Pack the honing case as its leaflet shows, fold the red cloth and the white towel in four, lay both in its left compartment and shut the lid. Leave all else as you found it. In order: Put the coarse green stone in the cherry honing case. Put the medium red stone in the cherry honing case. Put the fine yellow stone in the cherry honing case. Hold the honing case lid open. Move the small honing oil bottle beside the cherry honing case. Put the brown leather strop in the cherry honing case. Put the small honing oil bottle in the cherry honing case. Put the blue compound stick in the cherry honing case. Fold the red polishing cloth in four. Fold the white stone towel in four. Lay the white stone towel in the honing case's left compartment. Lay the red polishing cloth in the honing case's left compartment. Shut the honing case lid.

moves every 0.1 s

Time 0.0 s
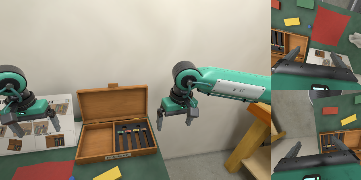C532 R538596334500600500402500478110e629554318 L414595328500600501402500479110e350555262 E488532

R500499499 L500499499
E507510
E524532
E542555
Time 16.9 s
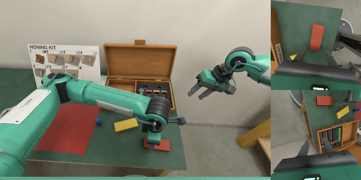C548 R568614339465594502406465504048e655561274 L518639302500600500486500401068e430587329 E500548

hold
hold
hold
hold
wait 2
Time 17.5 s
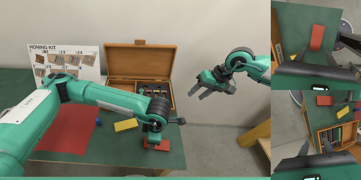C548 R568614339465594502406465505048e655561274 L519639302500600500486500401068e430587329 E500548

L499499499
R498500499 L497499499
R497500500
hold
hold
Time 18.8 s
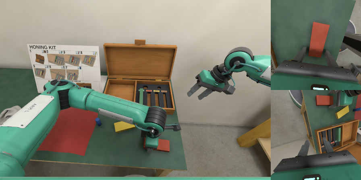C548 R567614340465594502406465505048e654561275 L518654303500600500486500401068e429594327 E500548

L499510499500500499472
L499504499
hold
hold
R499499499 L499499499
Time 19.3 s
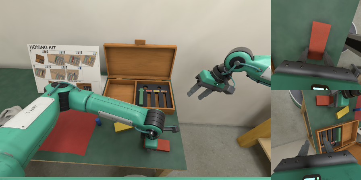C548 R567614340465594502406465505048e654561275 L518657303500600500486500401050e428596326 E500548

L499491499
L499482500501501500500
L500470504502504498500
L500463509503508496500
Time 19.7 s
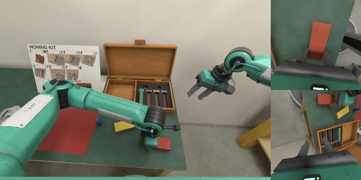C548 R567614340465594502406465505048e654561275 L518650304501600501483501401050e428592327 E500548

L500466517506514492500
L500473524509519489500
L500478529510522487500
R497498499 L500479530511524486500
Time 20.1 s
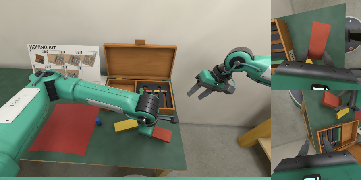C548 R567614340465594502406465505048e654561275 L518638313517598510460516410050e419583329 E500548

R490496499500500502500 L501480530511524486500
R481493499500500504500e496499509 L501479529511524486500
R472490500500500507500e493498514 L501479529511524487500
R464487501500500509500 L500479528511524487500
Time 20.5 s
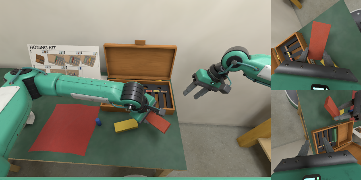C548 R560612340460592502408460505048e653560278 L519630326540591515436539433050e405578326 E500548

R461486501500500510500 L500478528511525486500
R460486501501500509500 L500478528511525486500
R460486500501500509500 L500479527511524486500
R460486500500500510500 L500478527511524486500
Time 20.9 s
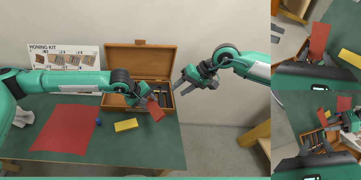C548 R544606341448585503415448504048e649562285 L520621338561578510428561467050e394576322 E500548

R462486501500500510500e489502518 L500479526510524487500
R465487501501500509500 L499480523510522488500
R473489500501500507500 L499484517508517490500
R482493499500500505500 L499489511505511493500
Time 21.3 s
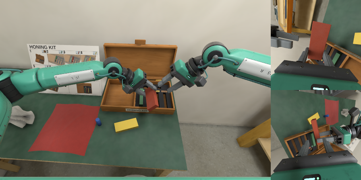C548 R530601341438578503422437504048e645562292 L520614348575566498434575498050e390578319 E500548

R491496499 L500494504503505497500
hold
hold
hold
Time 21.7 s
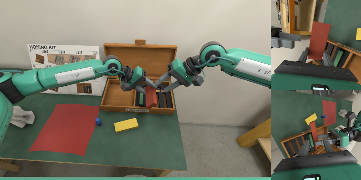C548 R528600341436577503423436504048e644563293 L520613350576564497436577503050e390579319 E500548

R499499499
hold
R497503499501499500500
R492510498
R487518498501499499500
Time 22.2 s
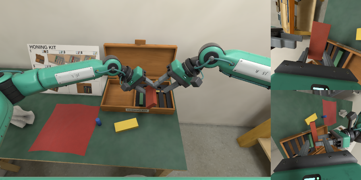C548 R526602341436577503424436503048e643564294 L520613350576564497436576503050e390579319 E500548

R483523498 L499499499499501499500
R483522499501500499500
R486516499
R491508499501500500460
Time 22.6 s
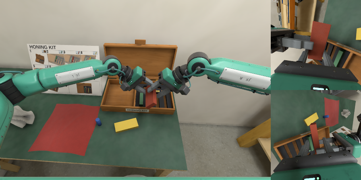C548 R520611341437577503423437502048e639568299 L520613350577564496436577503050e391579319 E500548

R497503498
hold
hold
L499498499
hold
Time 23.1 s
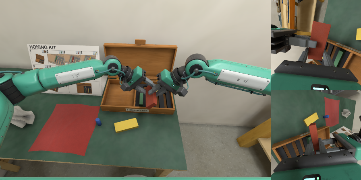C548 R519612341436577503423436502019e638568299 L520613350577564496436577503050e391579319 E500548

L499499499500500500522
hold
hold
R499498499
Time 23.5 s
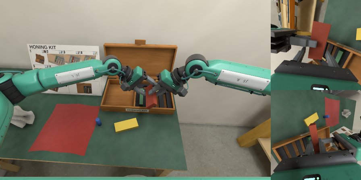C548 R519613341437577503423437502019e638568299 L520613350577564496436577503072e391579319 E500548

L496496499
L489491499
R500501502500500497500e497495505 L477487498500500503497
R500506508500500492500 L462486497501500507500
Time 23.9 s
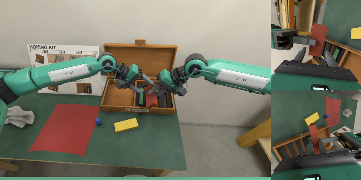C548 R519613342439579503421439502019e637567300 L513609350575566496434575503069e387577317 E500548

R500513517499500485500 L450492495501500513492
R500521526499501478500 L442503492501500519500e474474486
R502526533499501472500 L438511490501501523493e476472486
R503527536499501469500 L438513489500501524500e479475486
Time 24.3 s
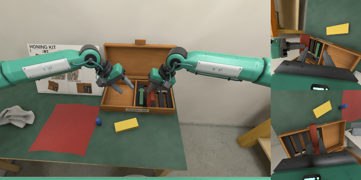C548 R520623354469595502405469503019e625563313 L489611347554584497416554504054e375566311 E500548

R504527534499501471500 L445511490500500522496e484481488
R503527527499501476500 L458508492501500517500e490485492
R503528518499500484500 L475505494500501511500
R502528509500500492500 L490501497
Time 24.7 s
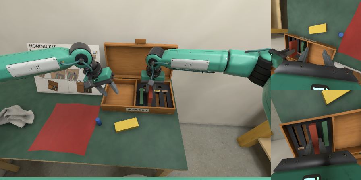C549 R521635364499600500400499504019e606560325 L473613344535594497407535504050e370559306 E500548

R502523502 L499499498500500502500
R501517499 L501500498
R501509498
hold
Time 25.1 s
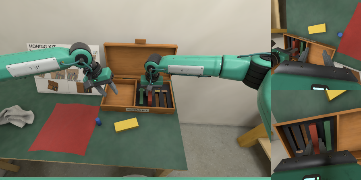C548 R521642364500600500400500504019e603564325 L473613344534594498406534504050e370559306 E500548

hold
hold
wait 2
R502497499 L502499498
hold
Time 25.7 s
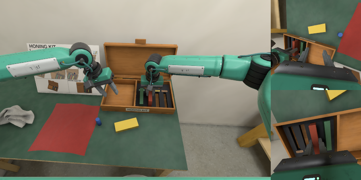C548 R522642364500600500400500504019e604564325 L473613344534594497406534504050e370559307 E500548

hold
hold
R500499499
R500500499
R500502499
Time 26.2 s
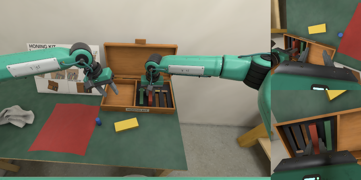C548 R522642365500600500400500504019e604564325 L473613344534594498406534504050e370559307 E500548

R500503499
R500504499
R500504499
R500504498e497500501
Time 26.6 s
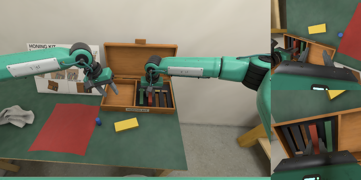C548 R522644365500600500400500504019e603566325 L473613344534594498406534504050e370559307 E500548

R500504498
R500504499
R501505499
R501504499
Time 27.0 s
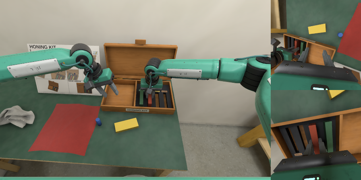C548 R522648364500600500400500504019e603567325 L473614344534594497406534504050e370559307 E500548

R501504499
R500504499
R500504499
R500504499
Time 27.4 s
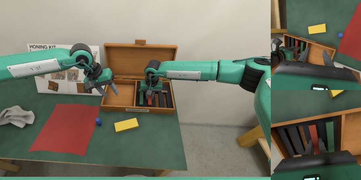C548 R522650364500600500400500504019e603568325 L473614344534594498406534504050e370559307 E500548

hold
hold
hold
R500500500
hold
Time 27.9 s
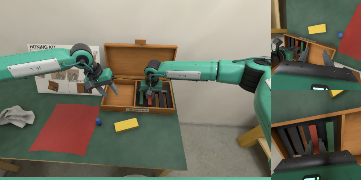C548 R521650365500600500400500504019e602568325 L473614344534594498406534504050e370559307 E500548

hold
hold
R500499499
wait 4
R500499499500500500512
hold
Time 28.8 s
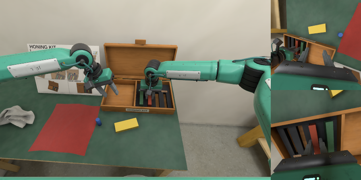C548 R521650365500600500400500505031e602568325 L473614344534594498406534504050e370559307 E500548

hold
R501499499
R501495499 L502500498501502500503
R501488498 L505502496501507501500
R502475496500500501508 L510506492503514503504
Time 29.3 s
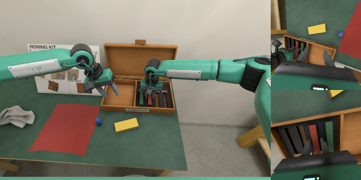C548 R522648365500600500400500505031e603567325 L474614343534594497406534509053e371560307 E500548

R506460494500500502500 L515511488504521505500
R512453488500500505512 L519514485505526506504
R520455479500500508500 L520515485506529507500
R528462471500500511500 L520515485506530507505
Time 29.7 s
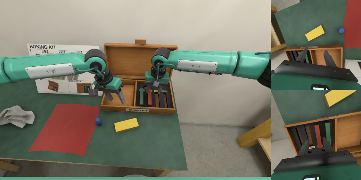C549 R526630360493600501400493504049e614559320 L481620338524597493414524544059e380561315 E500548

R532469466500500513500 L520514485506529507500e530500520
R533473465501500514500 L519515485506529507503e530497519
R531475466500500514500 L519516485506529507500
R526479471500500512500 L519519486506529507500
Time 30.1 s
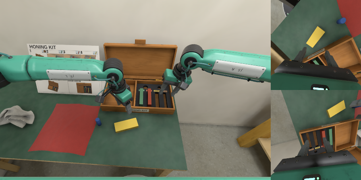C548 R539618346474596502404474504049e637558302 L489627332510599494439511579067e392560323 E500548

R517485480500500508500 L518525487506528506500
R509492489500500504500 L515526489505524505500
L510521492503517504500
R499499499 L505512495502510502500
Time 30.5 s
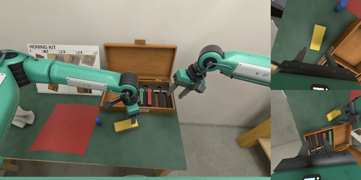C548 R545614341466594502406466504049e644558293 L496637328501600499470501595067e405564328 E500548

L501504498
hold
L499499499
hold
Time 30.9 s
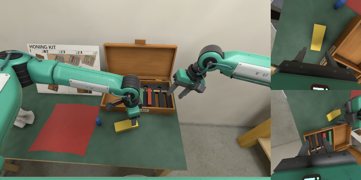C548 R545614341466594502406466504049e644558293 L497639328500600500473500596067e406564329 E500548

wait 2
R498500499 L498499499
hold
R498500499 L498500500
hold
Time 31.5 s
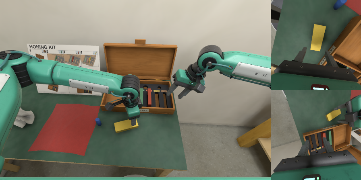C548 R544614341466594502406466504049e644558293 L496639328500600500473500596067e405564328 E500548

L499499499
L499500499
L500505499
L500513499
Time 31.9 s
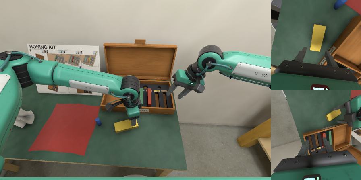C548 R544614341466594502406466504049e644558293 L496640328500600500473500596067e405565328 E500548

L501523500
L501530500
L500530499
L499526499
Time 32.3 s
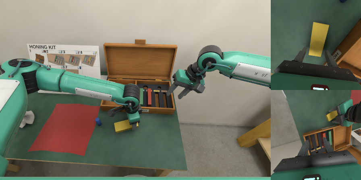C548 R544614341466594502406466504049e644558293 L497653328500600500473500596067e407572328 E500548

L499517499
L499509499500500500473
L500503499
hold
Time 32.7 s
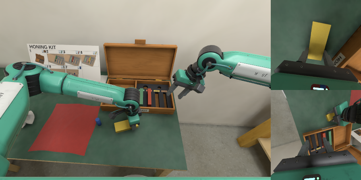C548 R544614341466594502406466504049e644558293 L497656328500600500473500596050e408575328 E500548

hold
L499498499
L499491499
L500481500
L502469502498497498500
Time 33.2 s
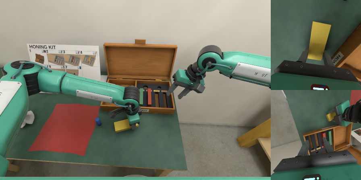C548 R544614341466594502406466504049e644558293 L497653328500600500473500596050e407573328 E500548

L504462504496492495500
L507464507493486491500
L510471510491481488500
L512476512489477486500
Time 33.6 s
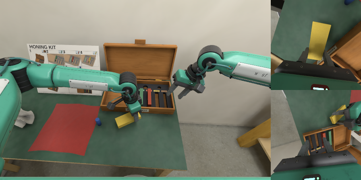C548 R544614341466594502406466504049e644558293 L500639331513599492456514589050e402570326 E500548

L513477513488476486500
R498498499500500501500 L514477513488477486500
R496497499500500502500 L514477514489477486500e488507493
R489492499500500505500 L514476514489476485500e487508492
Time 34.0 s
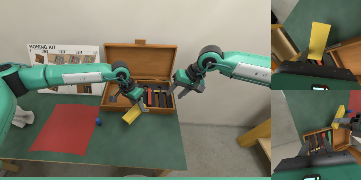C548 R544614341465594502407465505049e644558293 L506630337538591484434539564050e396573323 E500548

R482487500500500509500 L513476515488476485500e488510492
R474483500501500512500e497501504 L512476515488477485500e489511492
R470480500501500514500e495501506 L512476516489477485500
R469478500501499515500 L512476515489477486500
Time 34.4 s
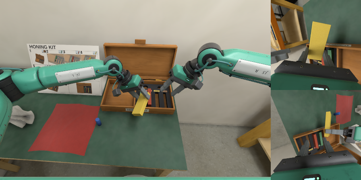C548 R534607341450587502413450504049e643558294 L512620344562577487429563530050e390577320 E500548

R472480500501499514500 L511478514489478487500
R479484500500500511500 L509482511492483489500
R486489500500500507500 L506488507495490492500
R493494499500500504500 L502493503497495496500
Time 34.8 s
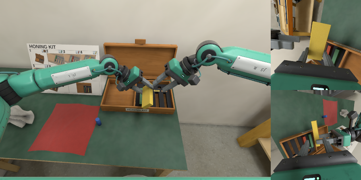C548 R525600342437578502422437504049e642560296 L516612350576565496435576505050e388580318 E500548

L500497500
hold
R499499499
hold
hold
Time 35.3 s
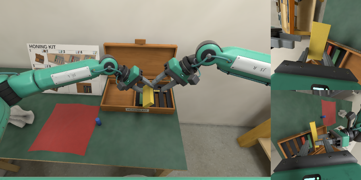C548 R524600342436577502423436504049e642561296 L516612350577564496436577503050e388580317 E500548

hold
L500498498
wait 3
R495506498
R490514497501500501500
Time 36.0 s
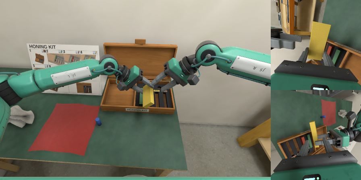C548 R524601342436577502423436504049e641561297 L517612350577564496436577503050e388580318 E500548

R485521497
R483523498
R485519499
R489513499500500500460
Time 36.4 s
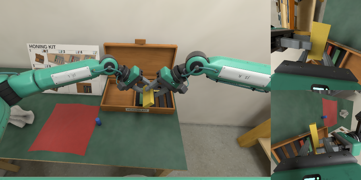C548 R517610341435576503424435503049e638565300 L517612350577564496436577503050e388580317 E500548

Re495499505
R498501498
hold
L499499499500500500522
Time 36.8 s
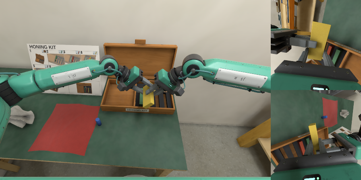C548 R516612341435576502424435503019e637566301 L517612350577564496436577503050e388580317 E500548

hold
L499499499
hold
L499499498
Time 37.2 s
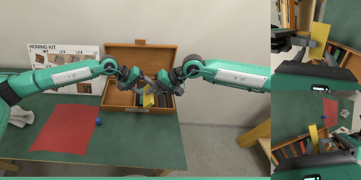C548 R516612341435576502424435503019e637566301 L516612350577564496436577503072e388580317 E500548

L493494499
R500498500501500499500 L485489499
R503502503500500496500 L472485499500500502500
R506507508500500492500 L460485499500500504496
